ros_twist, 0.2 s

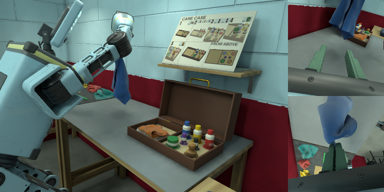R 528 -36 405, 1 24 -97, -89 -43 -12, 2. L 459 191 206, 45 -88 -14, -89 -45 -1, 41. Base. Camera -246 -1086 477, 67 70 -25, 72 -69 3

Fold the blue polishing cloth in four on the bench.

right_twist: {linear: {x: 0.000, y: 0.000, z: 0.000}, angular: {x: 0.00, y: 0.00, z: 0.00}}
right_gripper: {position: 0.002}
left_twist: {linear: {x: 0.000, y: 0.000, z: 0.000}, angular: {x: 0.00, y: 0.00, z: 0.00}}
left_gripper: {position: 0.041}
cmd_vel: {linear: {x: 0.000, y: 0.000}, angular: {z: 0.00}}
